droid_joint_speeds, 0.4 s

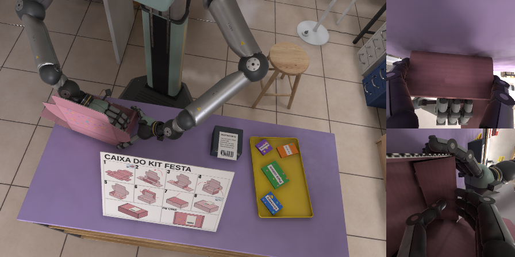R joints 52 22 -73 80 -41 11 39, 528 134 894, -2 87 -50, -2 50 87, 18, tips 0 -18 145, 23 16 147, 0 17 147, -23 17 146. L joints 63 57 -99 92 -22 30 -46, 514 147 863, 10 -83 -55, 99 12 0, 126, tips 0 86 137, 23 -80 142, 0 -83 140, -23 -86 138. Torso joints 787. Base. Camera 906 506 1899, -44 -10 -89, -41 91 10

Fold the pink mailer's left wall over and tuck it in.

[0.03, 0.00, 0.00, 0.00, -0.04, 0.05, -0.01, 0.88, 0.000, 0.000, 0.000, 0.000, 0.003, 0.000, 0.000, 0.000, 0.000, 0.000, 0.000, 0.000, 0.00, 0.00, 0.00, 0.01, 0.00, -0.01, 0.00, 0.00, 0.000, 0.000, 0.000, 0.000, 0.000, 0.000, 0.000, 0.000, 0.000, 0.000, -0.004, -0.002, 0.000, 0.000, 0.000, 0.000]
